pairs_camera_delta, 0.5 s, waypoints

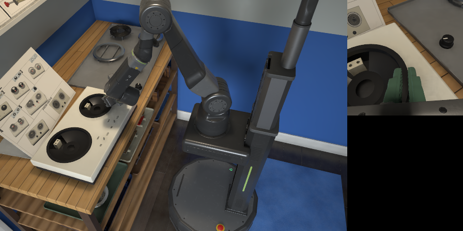R -310 -90 1336, -57 -4 82, 69 -56 46, 8. Base. Camera 1016, 0 -67 -74

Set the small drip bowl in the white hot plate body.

position x=+0 y=+0 z=+0 rotation rx=-0.2 ry=-0.2 rz=+0.2 grip=+16 | base forward=+0 left=+0 turn_left=+0.0
